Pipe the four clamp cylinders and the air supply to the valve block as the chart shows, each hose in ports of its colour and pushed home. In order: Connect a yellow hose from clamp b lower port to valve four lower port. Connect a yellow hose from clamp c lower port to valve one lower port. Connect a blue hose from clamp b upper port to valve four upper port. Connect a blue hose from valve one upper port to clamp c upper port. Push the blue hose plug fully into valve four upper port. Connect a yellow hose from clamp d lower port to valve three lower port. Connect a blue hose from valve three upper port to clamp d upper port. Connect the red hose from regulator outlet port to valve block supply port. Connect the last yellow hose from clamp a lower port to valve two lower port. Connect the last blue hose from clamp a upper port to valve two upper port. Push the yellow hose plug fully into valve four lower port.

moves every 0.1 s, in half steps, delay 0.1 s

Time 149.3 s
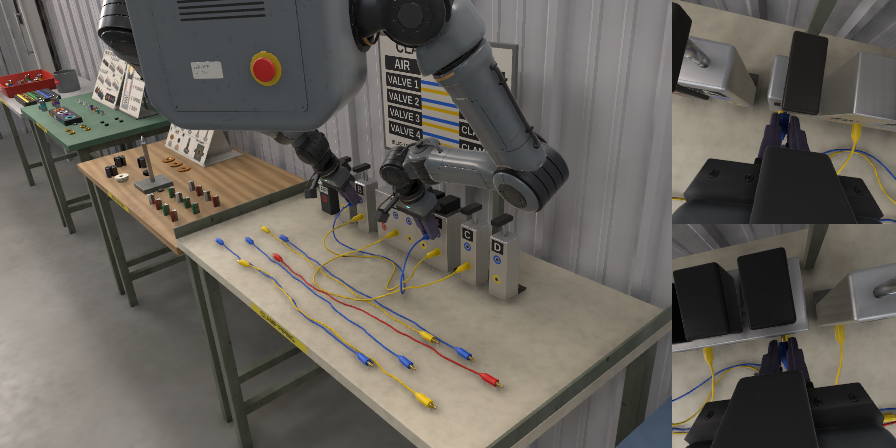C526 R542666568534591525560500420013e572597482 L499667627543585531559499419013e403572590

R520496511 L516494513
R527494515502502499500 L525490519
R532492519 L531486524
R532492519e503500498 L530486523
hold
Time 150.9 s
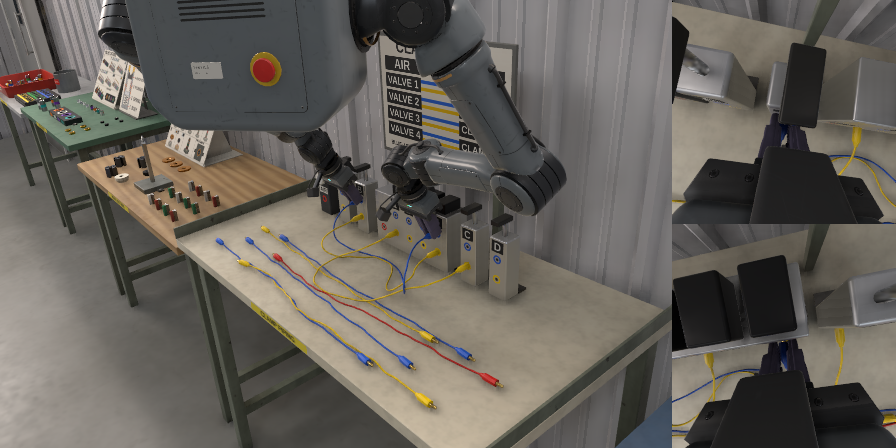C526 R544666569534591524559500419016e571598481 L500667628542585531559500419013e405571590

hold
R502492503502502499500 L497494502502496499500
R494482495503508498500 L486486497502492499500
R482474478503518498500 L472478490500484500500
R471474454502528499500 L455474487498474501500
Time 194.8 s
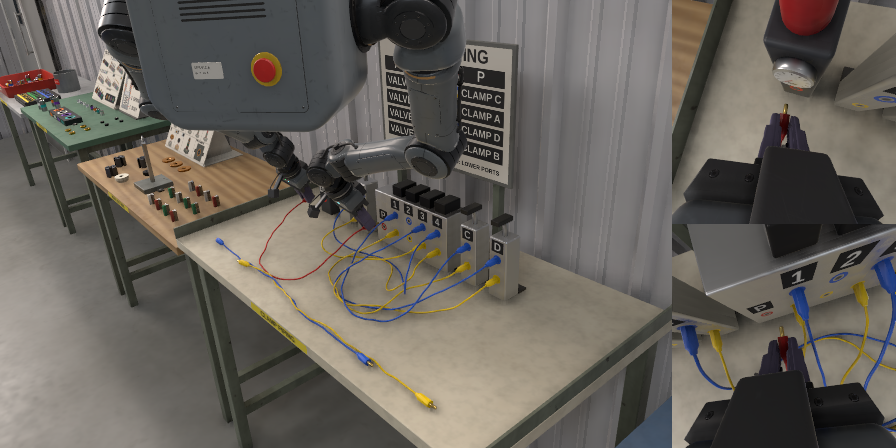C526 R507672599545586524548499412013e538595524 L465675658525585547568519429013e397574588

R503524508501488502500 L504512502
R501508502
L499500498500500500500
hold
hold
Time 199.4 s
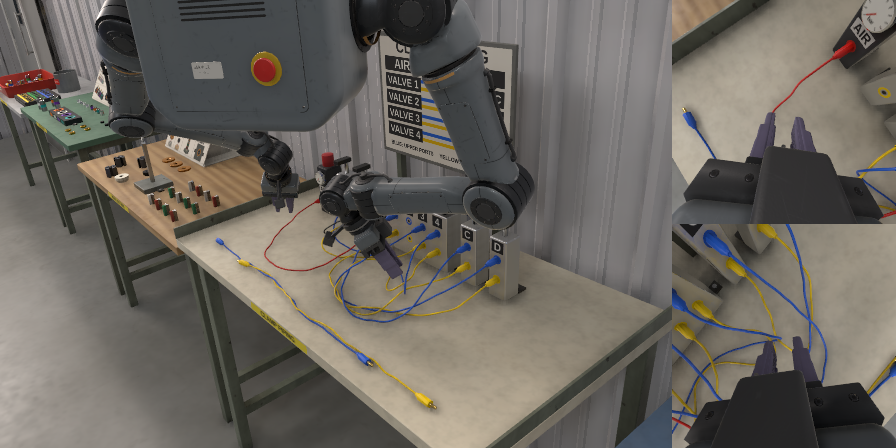C526 R519671535550586495490500401025e558604481 L449670632495587550599511491025e381579577

hold
R500500500
hold
hold
hold
R500496500 L500496500
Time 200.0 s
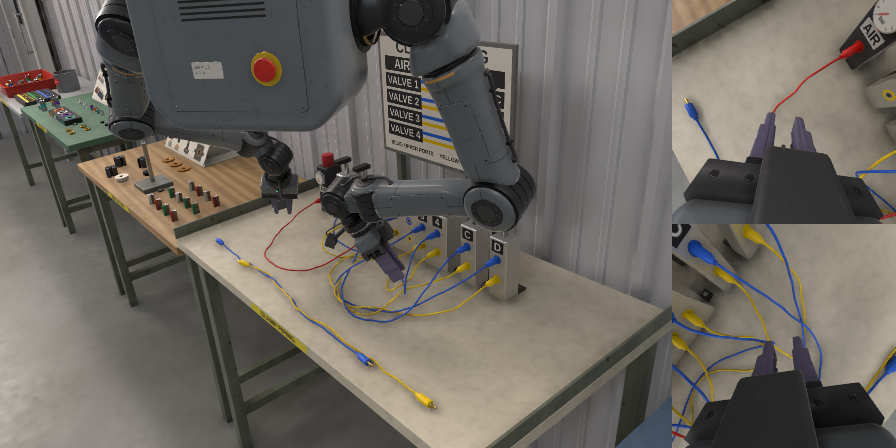C526 R519671533550586493486500401025e559604479 L448671631494587549599510494025e380580576

R500482500e502482499 L500482500e501482502
R500466500e500464500 L500466500e501464502
R501456502e500456500 L499456503e500456500
R501456502e502458499 L500456500e500458500
R500462500e500460500 L500460500e500460500
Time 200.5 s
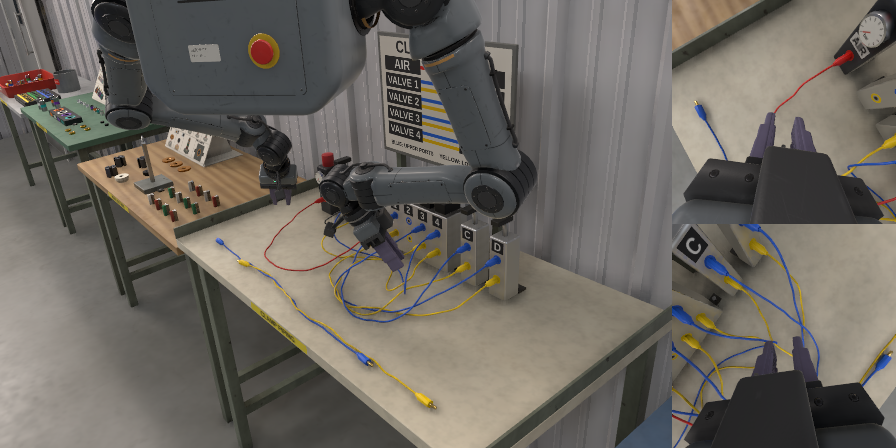C526 R519664533550586493486500401025e559598479 L448664632494587549599510494025e380574576

R500474500e500468500 L500474500e503470501
hold
hold
L500500500
hold
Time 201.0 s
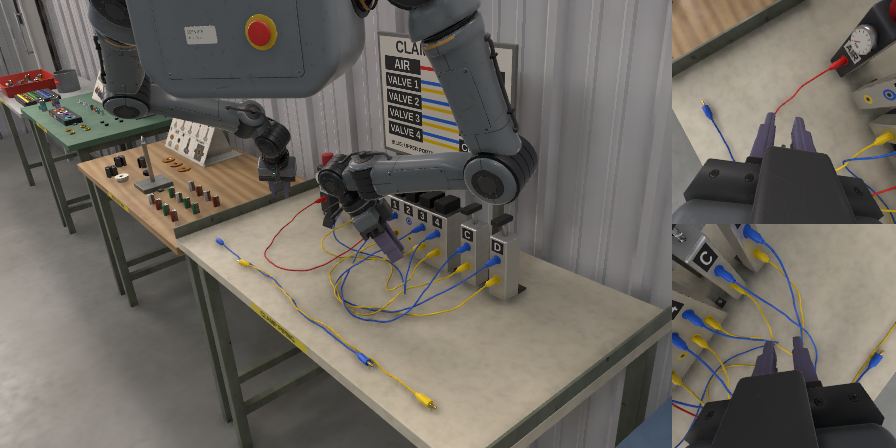C526 R519659533550586493486500401025e559592479 L448658631494587549599510494025e381567576

hold
R501500477500504500500 L492500488500494500500
R501500453500508500500 L484504477502488499500
R503502430500516500500 L475508464501482497500
R502502418500522500500 L469508458501476497500
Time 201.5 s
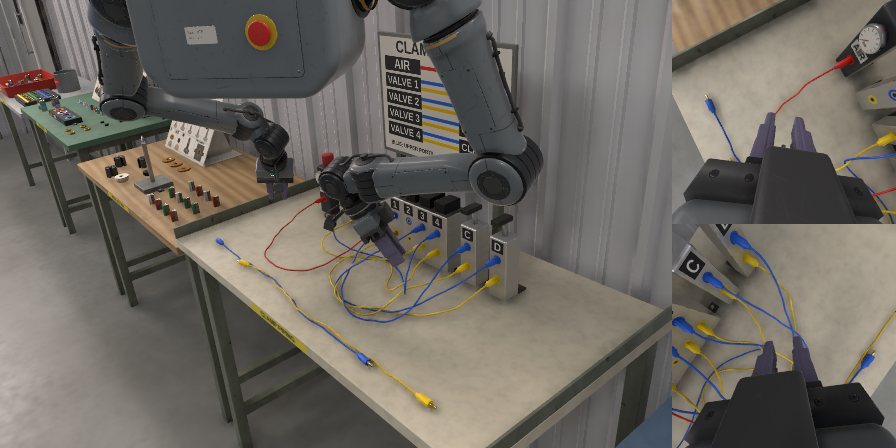C526 R520659527550586491481500402025e560591477 L446659628491587549600510501025e379568575

R504504407500524500500 L465510456501472497500
R506506399500524500500 L464514452501472497500
R505508397498524501500 L463516450501472497500
R504510400498526501500e526478460 L463518450503472498500e482508474
R504514400500526500500e532476476 L464520452503472498500e484508477
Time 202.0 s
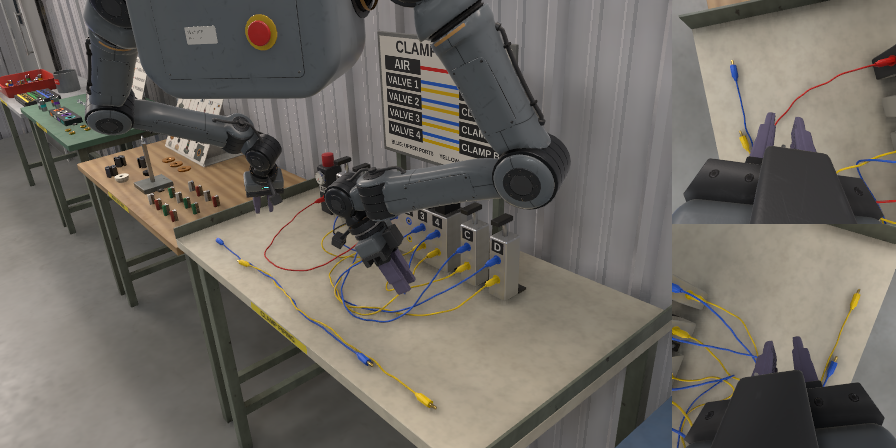C526 R521660500546586479459499409025e566587463 L436662615482587546596506526025e373572566

R505516402500524500500e529478482 L464524452501472497500e486510473
R502520401500524500500e522482482 L465526453501472497500
R502526401500524500500e514486481 L467530455503472498500
R503534406500524500500e501492473 L470536457503472498500
R502542411500524500500e485496457 L474542462503472498500
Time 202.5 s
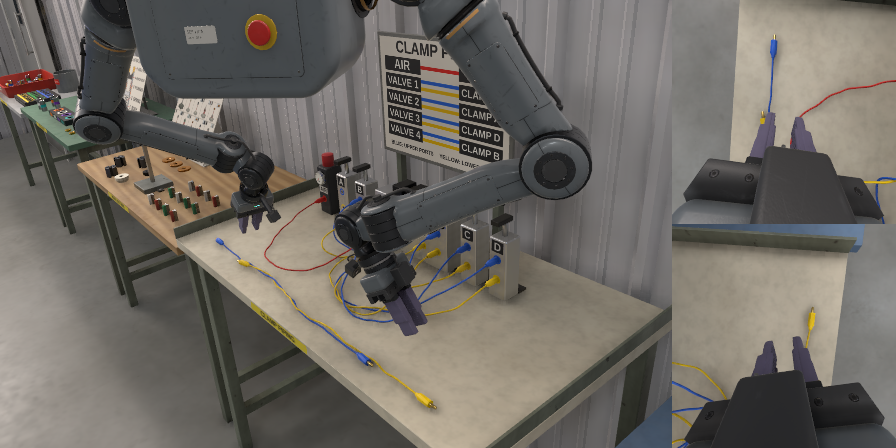C526 R522666473540587469439500421025e573582457 L427670602472587541586503551025e370574559

R501550427500524500500e461502440 L480544470502472496500
R499554445501524502500e441502424 L485542479501472497500
R499550467500522500500e435498423 L489536488502474499500
R500540483500518500500e442496440 L495526493502478499500
R502522496502510499500 L500514500502488499500
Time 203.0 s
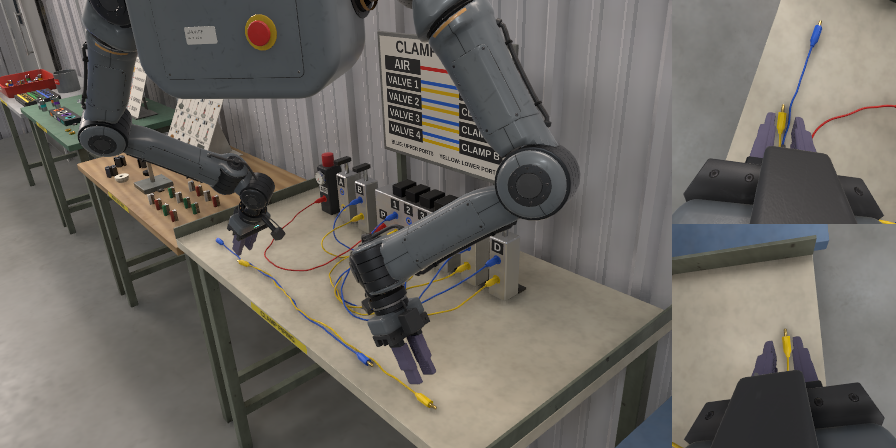C526 R522680457532586461423499436025e561581440 L422681596464587535570501572025e373580554

hold
R499500503
hold
R498504501 L499502498500500500497
R498520501500502500500 L497518499500502500500
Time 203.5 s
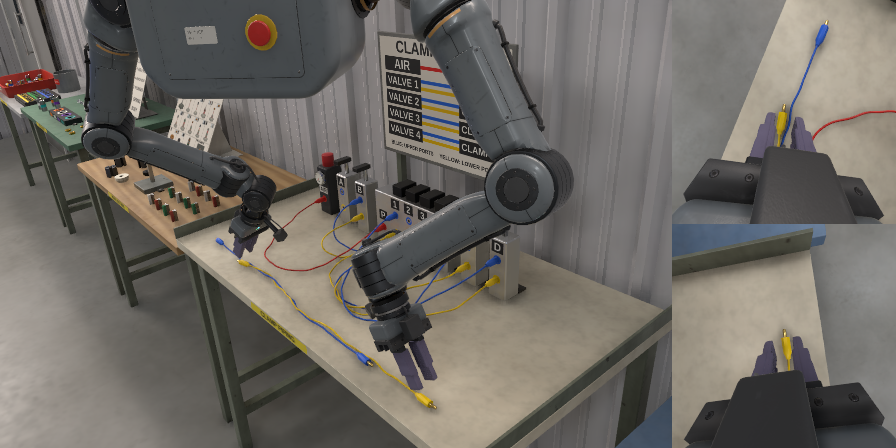C526 R522681457531587461421500439025e557581437 L422682596463587534567500574025e375581553

R498536501500504500500 L494534502
R499536498 L496534501500502500500
R500528500 L500528500
R501518502 L501518502
R500510500 L500510500
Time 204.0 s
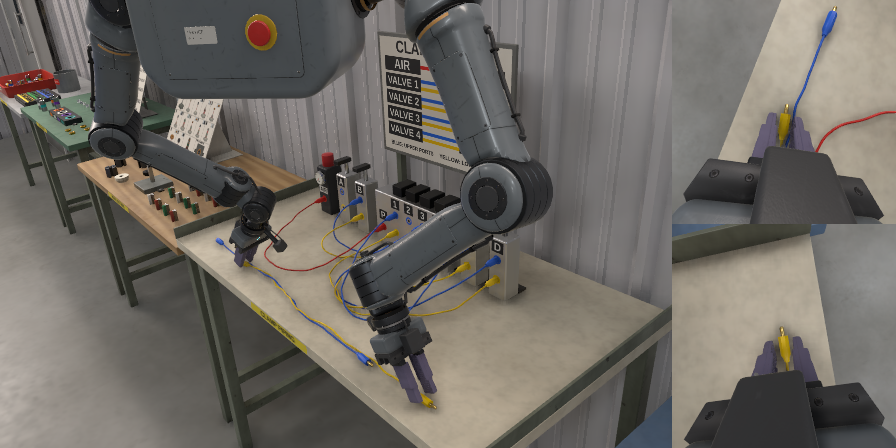C526 R522689457530586460420500440025e549583434 L422689596463586534568500573022e378582555

hold
hold
hold
R500500500500500500475 L500502500500500500478
hold
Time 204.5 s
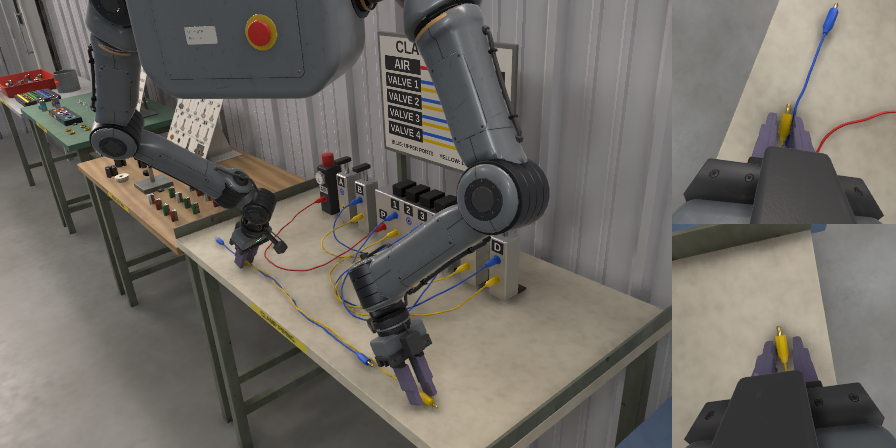C526 R522690457530587460420500440025e548583434 L422690596463586534568500573022e378582555

hold
hold
L499502498
hold
hold
hold
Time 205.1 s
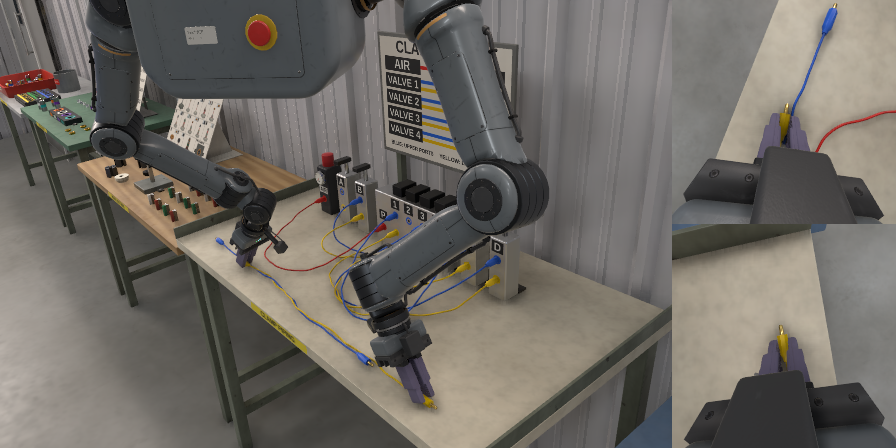C526 R522690457530587460420500440013e548583434 L422690597464586535568499573013e378582555

R501478504500496500500 L499488498498506501500
R500454510500488500500 L502472499497514502500
R499438527501480502500 L506456505498522501500
R500430542498474501500 L511444512498530504500
R500430560498470501500 L517438517498534504500
